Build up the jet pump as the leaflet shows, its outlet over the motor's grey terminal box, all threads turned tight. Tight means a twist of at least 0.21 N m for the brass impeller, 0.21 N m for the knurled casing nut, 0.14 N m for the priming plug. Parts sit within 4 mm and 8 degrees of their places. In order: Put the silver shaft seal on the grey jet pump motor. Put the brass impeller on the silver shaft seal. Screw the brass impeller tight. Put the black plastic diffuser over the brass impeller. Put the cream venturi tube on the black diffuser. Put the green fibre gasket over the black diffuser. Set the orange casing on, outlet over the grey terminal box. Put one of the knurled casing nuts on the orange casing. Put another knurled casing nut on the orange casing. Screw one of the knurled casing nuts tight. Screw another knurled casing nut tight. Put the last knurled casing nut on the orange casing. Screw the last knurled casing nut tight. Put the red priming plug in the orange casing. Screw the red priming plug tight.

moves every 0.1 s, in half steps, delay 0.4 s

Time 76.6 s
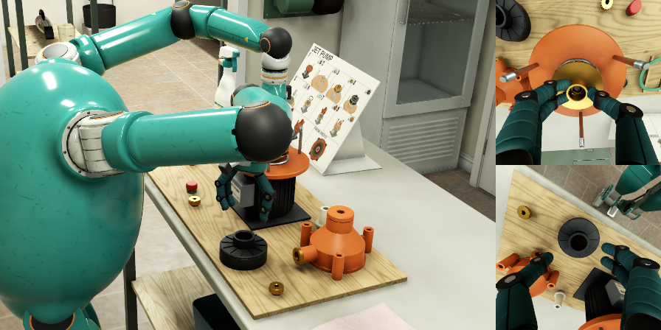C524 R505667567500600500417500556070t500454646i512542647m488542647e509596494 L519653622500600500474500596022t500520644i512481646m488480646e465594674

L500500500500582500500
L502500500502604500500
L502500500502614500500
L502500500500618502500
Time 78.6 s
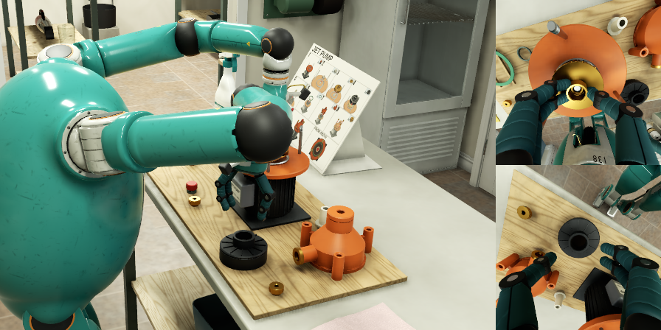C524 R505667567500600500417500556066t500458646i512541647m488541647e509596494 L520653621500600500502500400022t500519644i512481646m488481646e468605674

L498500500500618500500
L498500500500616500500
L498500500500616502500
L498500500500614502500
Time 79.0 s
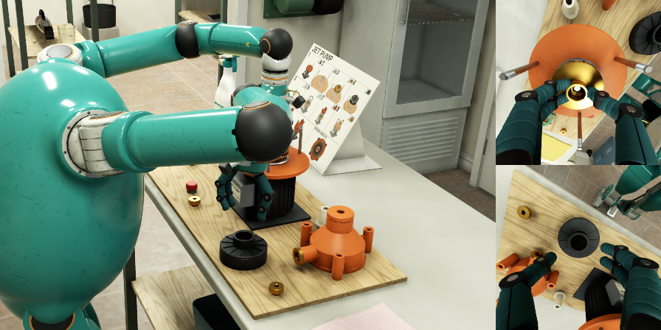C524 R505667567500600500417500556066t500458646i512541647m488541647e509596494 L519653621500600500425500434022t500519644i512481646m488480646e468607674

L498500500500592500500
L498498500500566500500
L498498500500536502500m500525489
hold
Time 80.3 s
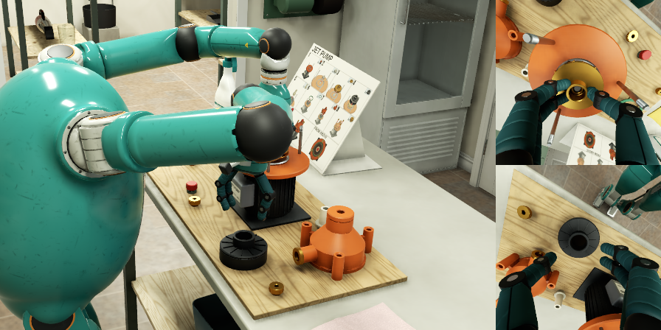C524 R505667567500600500417500556066t500458646i512541647m488541647e509596494 L519653622501600500422501562023t500520644i512481646m488480646e468609675

L502498500500420500500t500505501i500495501m500494501
L500498500500400500500m500496501
L500500500500390500500m500499501
L500500498500388500500
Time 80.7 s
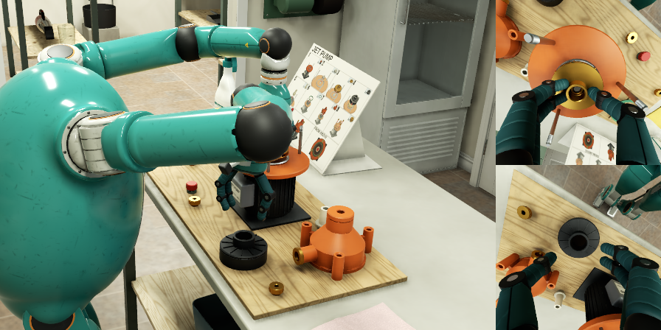C524 R505667567500600500417500556066t500458646i512541647m488541647e509596494 L519653621500600500418500558029t500523645i512478646m488477646e468609675

L502500498500388500500m500501500
L502500500502388500500
L500500500502388500500
L500500498500388498500
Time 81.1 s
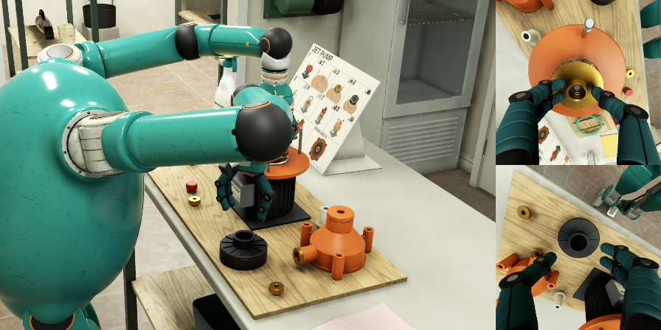C524 R505667567500600500417500556066t500458646i512541647m488541647e509596494 L519653621500600500400500492039t500528646i512473647m488472647e468608675

L502500500500388498500
L502500500500388500500
L502500500500388500500
L502500500500388498500e496484501
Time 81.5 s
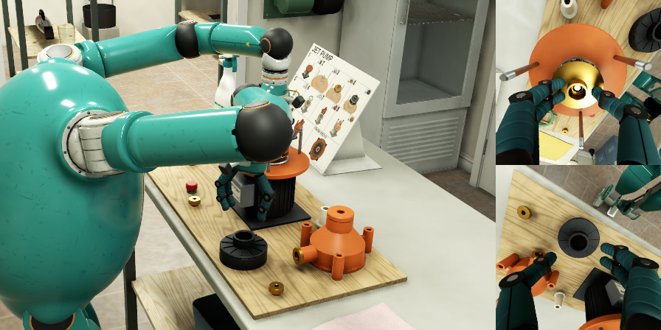C524 R505667567500600500417500556066t500458646i512541647m488541647e509596494 L519653621500600500439500421039t500528646i512473647m488472647e468606674

L502500502500388498500
L500500502500388500500
L500500502500388500500
L500500500500388500500
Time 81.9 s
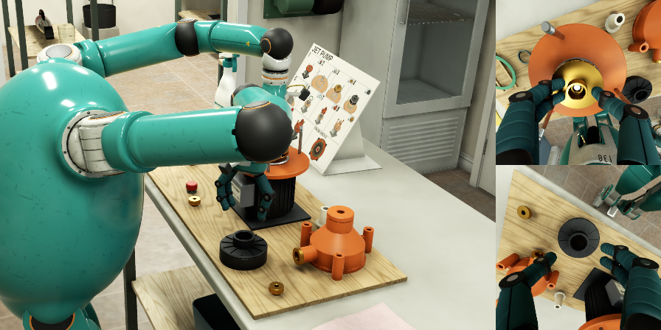C524 R505667567500600500417500556066t500458646i512541647m488541647e509596494 L520653621500600500517500401039t500528646i512473647m488473647e468605674

L500500502500388500500
L500498502500388500500
L500498502500390498500
L500500500500392498500
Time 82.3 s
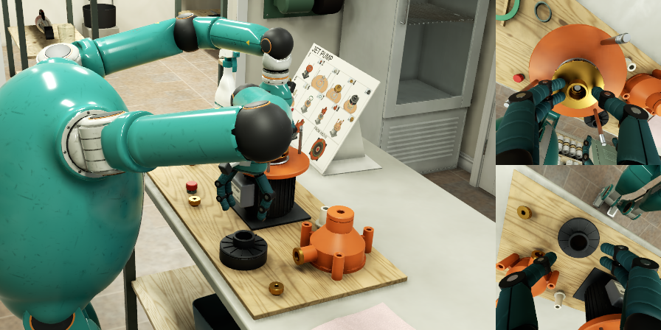C524 R505667567500600500417500556066t500458646i512541647m488541647e509596494 L520653621500600500584500446039t500528646i512473647m488473647e467602674

L500500500500410500500
L500500500500436500500
L500500500500466500500
L500500500500488500500
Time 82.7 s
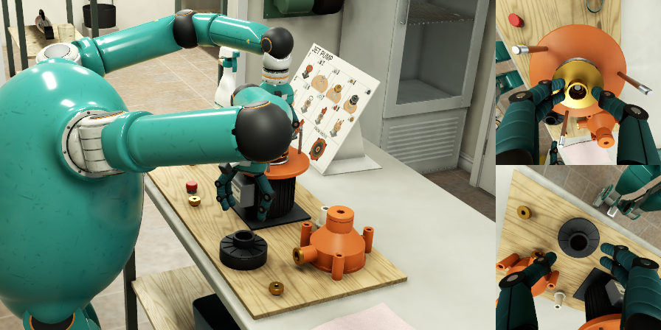C524 R505667567500600500417500556066t500458646i512541647m488541647e509596494 L520653621500600500597500525039t500528646i512473647m488473647e467600674

hold
hold
L500500500500500500500t500496500i500504500m500505500
L500500500500498500500t500491500i500508500m500508500
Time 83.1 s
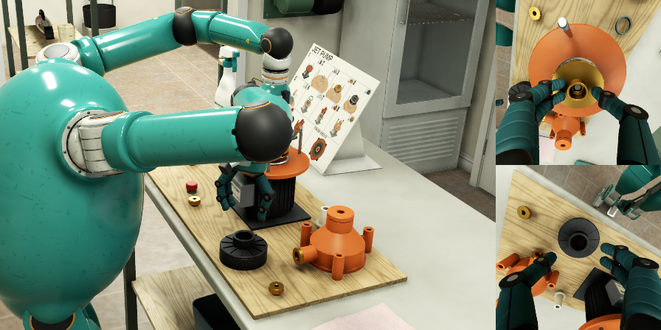C524 R505667567500600500417500556066t500458646i512541647m488541647e509596494 L520653621500600500573500569039t500528646i512473647m488473647e466598674

Lt500491497i500507498m500507498
L500500500500502500500t500497500i500503500m500503500
L500500500500522500500m500502500
L500500500500550500500t500488497i500510498m500509498
L500500500500580500500t500475489i500519493m500519493
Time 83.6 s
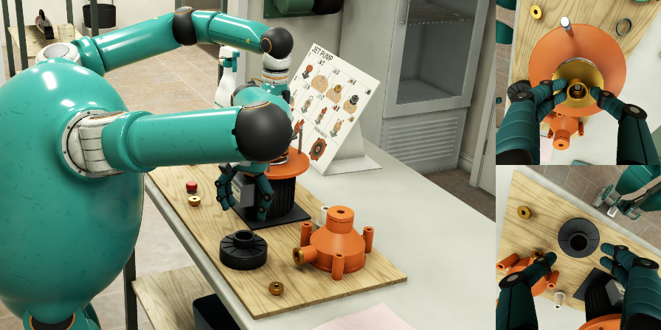C524 R505667567500600500417500556066t500458646i512541647m488541647e509596494 L520653622500600500572500570032t500525646i512476647m488476647e466598674

L500500500500602500500t500468483i500525489m500525489
L500500498500610502500
L500500498500612502500t500469483i500525489m500525489
L498500498500612500500i500524490
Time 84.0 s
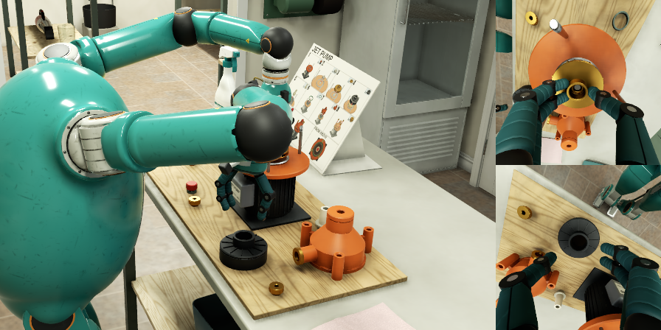C524 R505667567500600500417500556066t500458646i512541647m488541647e509596494 L520653622500600500583500556025t500521645i512479647m488480646e466599674

L498498498500612500500t500470484
L498500500500612500500
L498500500500612500500
L498498500500612500500
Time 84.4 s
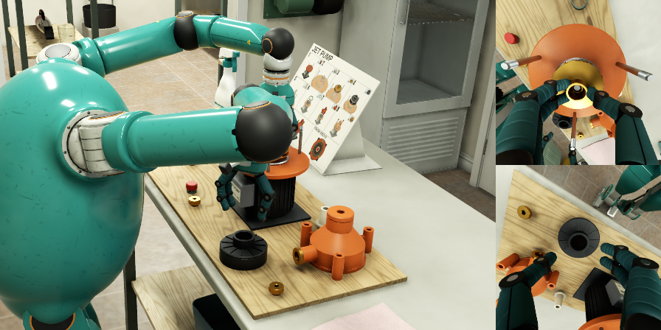C524 R505667567500600500417500556066t500458646i512541647m488541647e509596494 L520653621499600500598500482021t500519644i512481646m488481646e467601674

L498500500500612500500
L498500500500612500500
L498500500500612500500
L498500502500612500500
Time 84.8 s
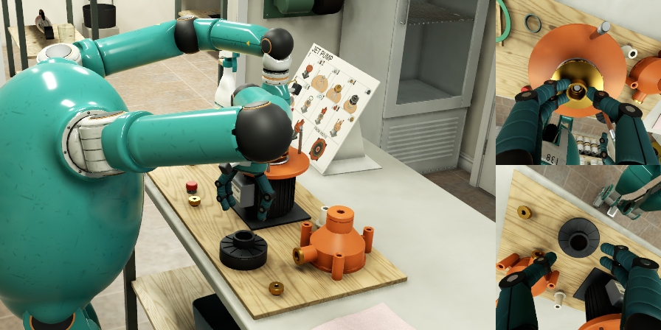C524 R505667567500600500417500556066t500458646i512541647m488541647e509596494 L520653621500600500553500415021t500519644i512481646m488481646e468604674

L498500502500612502500
L500500502500612502500
L500500502500612500500
L500500502500612500500
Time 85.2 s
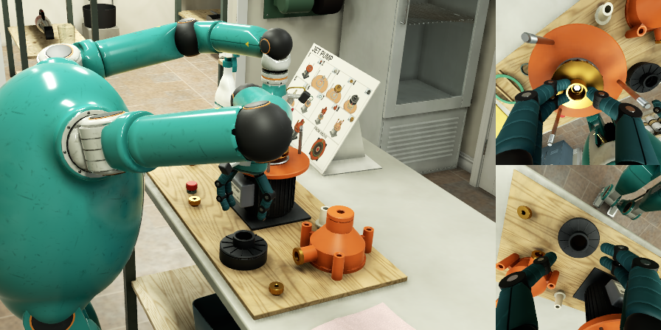C524 R505667567500600500417500556066t500458646i512541647m488541647e509596494 L519653621500600500473500404021t500519644i512481646m488481646e468605674

L500500502500612500500
L500500500500612502500
L500500500500608502500
L502500500500590502500
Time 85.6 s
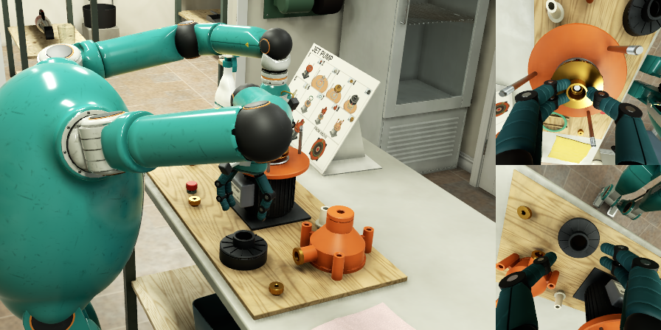C524 R505667567500600500417500556066t500458646i512541647m488541647e509596494 L519653621500600500411500455021t500519644i512481646m488481646e468607675

L500500500500566500500
L500500500500536500500
hold
hold
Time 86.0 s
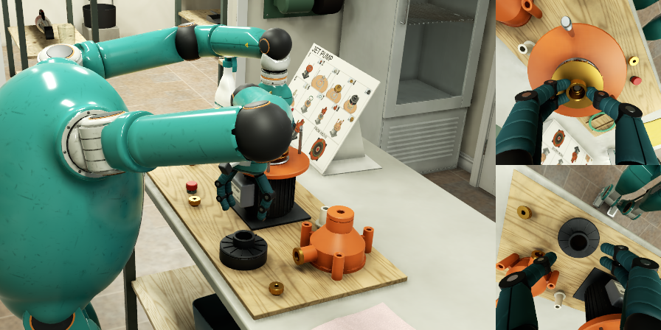C524 R505667567500600500417500556066t500458646i512541647m488541647e509596494 L519653622500600500406500534021t500519644i512481646m488481646e468608675

L500500498500502500500t500476489i500519493m500519493
Lt500492497i500507498m500507498
L500500498500502500500t500501500i500499500m500499500
L500500498500498500500t500502500i500498500m500498500
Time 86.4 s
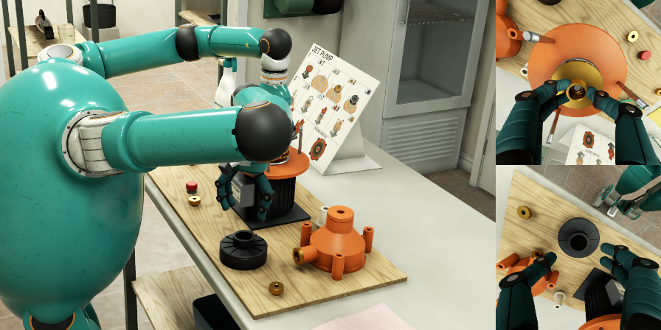C524 R505667567500600500417500556066t500458646i512541647m488541647e509596494 L519653622500600500421500561021t500519644i512481646m488481646e468609675

L500500500500478500500t500503500i500497500m500497500
L500500500500450500500t500503500i500496500m500496500
L500500500500420500500t500506500i500494500m500494500
L500500498500398500500
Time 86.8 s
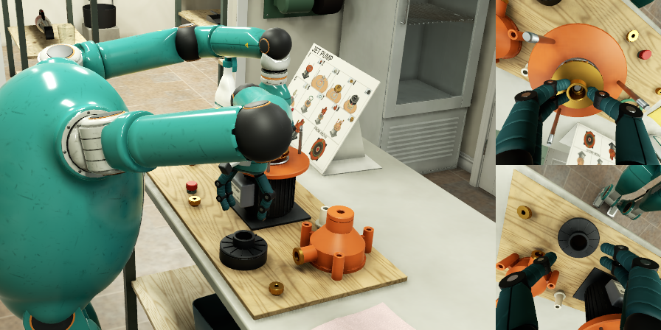C524 R505667567500600500417500556066t500458646i512541647m488541647e509596494 L519653622501600500422500562024t500521645i512480646m488480646e468609675

L500500498500388500500
L500500498500386500500
L500500500500386500500
L500500500500388498500
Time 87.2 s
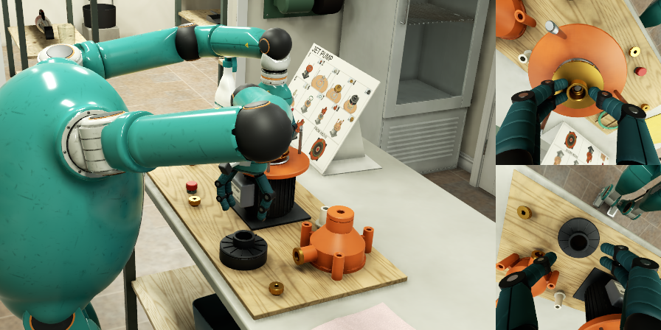C524 R505667567500600500417500556066t500458646i512541647m488541647e509596494 L519653621500600500405500532032t500525645i512476646m488476646e468608675

L502500500500386498500
L502500500500386500500
L502498500500386500500
L500498498500386500500
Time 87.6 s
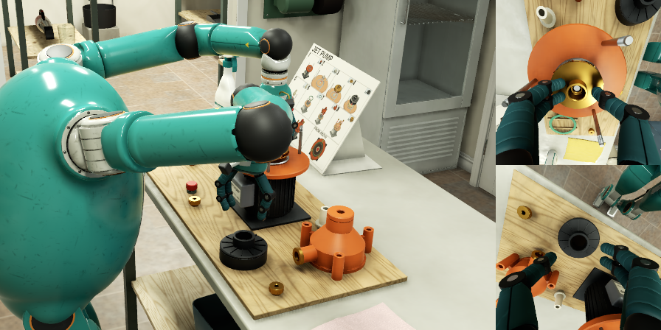C524 R505667567500600500417500556066t500458646i512541647m488541647e509596494 L519653621500600500413500451039t500528645i512473646m488473646e468607674

L500500500500388498500
L502502502500386498500
L502500502500386500500
L502498502500386500500
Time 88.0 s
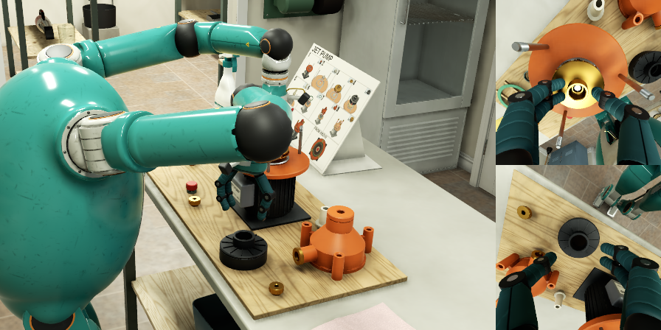C524 R505667567500600500417500556066t500458646i512541647m488541647e509596494 L520653621500600500479500402039t500528645i512473646m488473646e468606674

L500500500500388500500
L500500502500386500500
L500500502500386500500e496482501
L500500502500386498500
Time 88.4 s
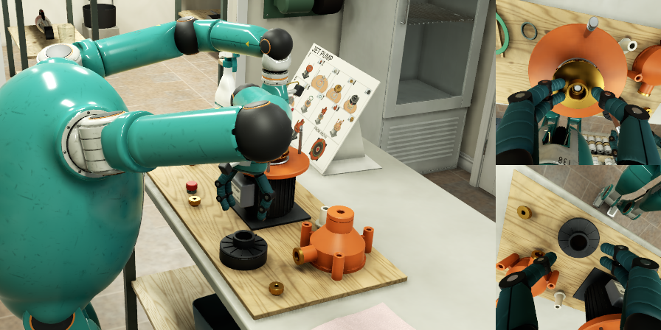C524 R505667567500600500417500556066t500458646i512541647m488541647e509596494 L520653621500600500559500419039t500528645i512473646m488473646e468604674

L500500502500388498500
L500498500500392500500
L500500500500410500500
L500500500500434500500
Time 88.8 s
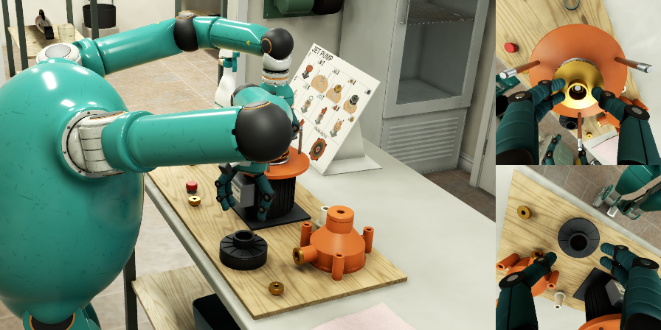C524 R505667567500600500417500556066t500458646i512541647m488541647e509596494 L520653621500600500600500490039t500528645i512473646m488473646e467601674

L500500500500464500500
hold
hold
L500500500500500500500t500497500i500503500m500504500
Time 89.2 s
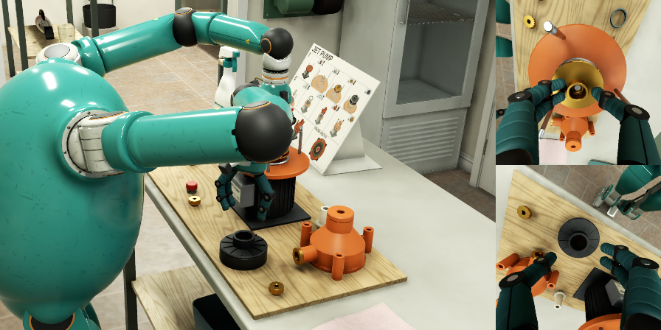C524 R505667567500600500417500556066t500458646i512541647m488541647e509596494 L520653622500600500578500562039t500528645i512473646m488473646e466599674

L498500500500498500500t500489500i500511500m500511500
Lm500511500
L500500500500502500500t500494499i500505499m500505499
L500500500500524500500t500484493i500511495m500512495
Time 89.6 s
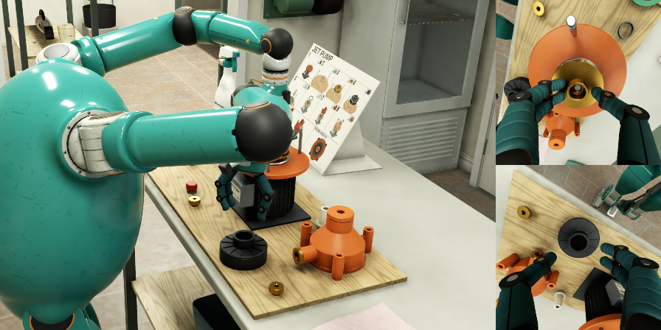C524 R505667567500600500417500556066t500458646i512541647m488541647e509596494 L520653622500600500567500574039t500528645i512473646m488473646e466598674

L500500500500550500500t500473486i500520491m500521491
L500500500500580502500t500471484i500522490m500522490
L500500498500602502500t500470485i500523491m500524490
L500498498500612500500
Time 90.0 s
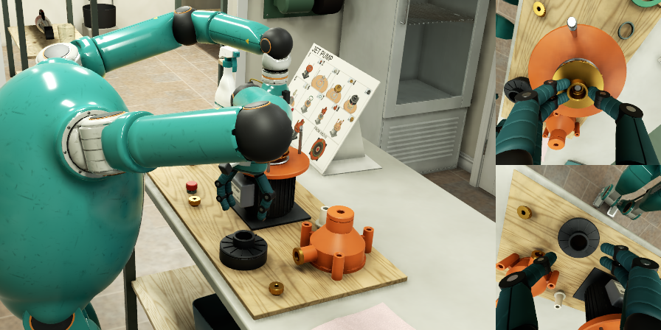C524 R505667567500600500417500556066t500458646i512541647m488541647e509596494 L520653622500600500569500573025t500522645i512480646m488480647e466598674

L500498498500614500500
L498498498500614500500t500471485
L498498498500614500500
L498500498500614500500
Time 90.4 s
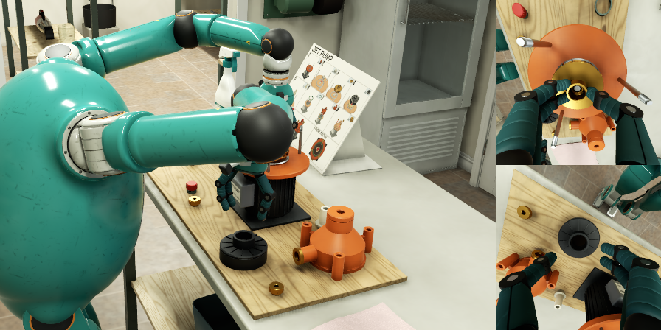C524 R505667567500600500417500556066t500458646i512541647m488541647e509596494 L520653622500600500598500518021t500519644i512481645m488481646e467600674

L498500498500614500500
L498498498500614500500
L498500498500614500500
L498500500500614502500
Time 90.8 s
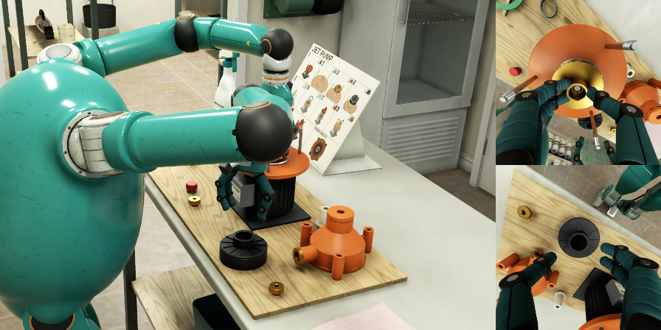C524 R505667567500600500417500556066t500458646i512541647m488541647e509596494 L520653621500600500579500439021t500519644i512481645m488481646e467603674

L498500500500614502500
L498500500500614500500
L498500500500614500500
L498500502500614500500
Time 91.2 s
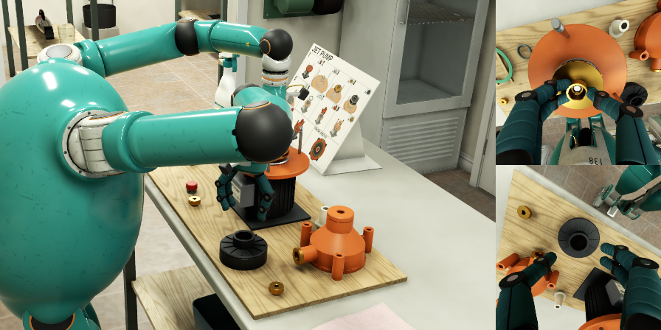C524 R505667567500600500417500556066t500458646i512541647m488541647e509596494 L520653621500600500506500400021t500519644i512481645m488481646e468605674

L498500502500614502500
L498500502500614502500
L498500502500614502500
L500500502500614500500
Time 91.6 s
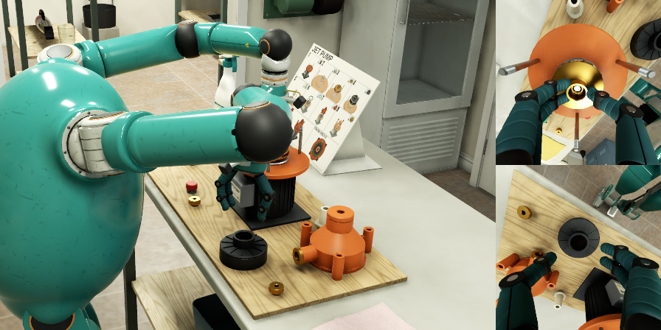C524 R505667567500600500417500556066t500458646i512541647m488541647e509596494 L519654621500600500430500429021t500519644i512481645m488481646e468606674

L500500502500610500500
L500500502500590502500
L500500500500566502500
L500500500500536500500
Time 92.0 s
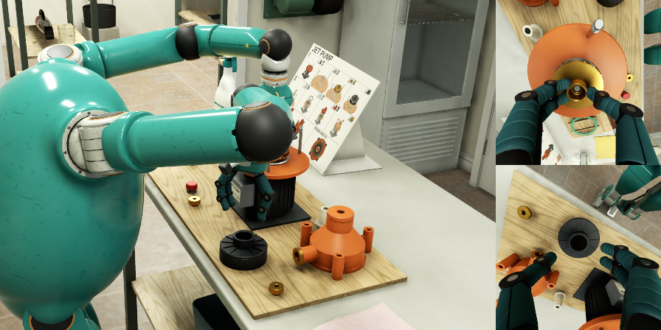C524 R505667567500600500417500556066t500458646i512541647m488541647e509596494 L519654621500600500400500505021t500519644i512481645m488481646e468608675

hold
hold
L500498500500500502500t500477490i500518493m500519493
L500498500500502502500t500492497i500506498m500507498
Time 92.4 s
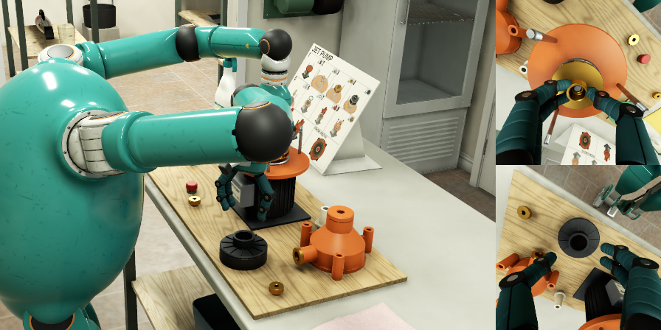C524 R505667567500600500417500556066t500458646i512541647m488541647e509596494 L519654622500600500420500560021t500519644i512481645m488481646e468609675

Lt500501500i500499500m500499500
L500500500500498500500t500502500i500498500m500498500
L500500500500478500500t500503500i500497500m500497500
L500500500500450500500t500503500i500496500m500496500
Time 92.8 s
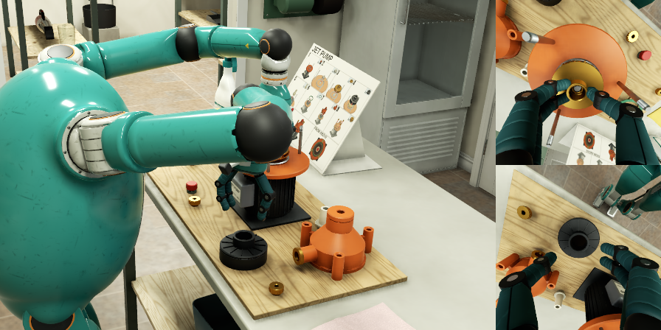C524 R505667567500600500417500556066t500458646i512541647m488541647e509596494 L519654622500600500421500562022t500520644i512481646m488481646e468609675

L500500498500420500500t500505500i500495500m500494500
L500500498500400500500t500504501
L500500498500390500500t500503501i500497501
L500500500500388498500t500502501
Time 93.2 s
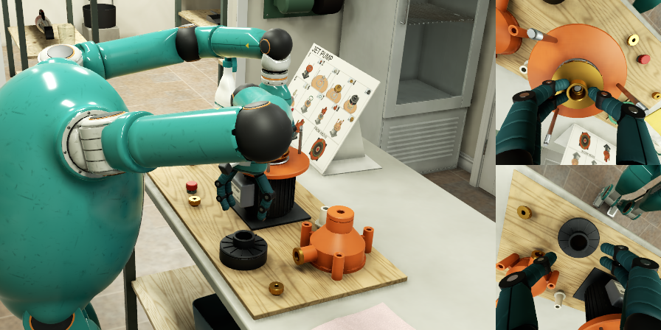C524 R505667567500600500417500556066t500458646i512541647m488541647e509596494 L519654622500600500415500553028t500523644i512478646m488478646e468609675

L500500500502388498500
L500500498500388500500
L502500498500388500500
L502500500500388500500
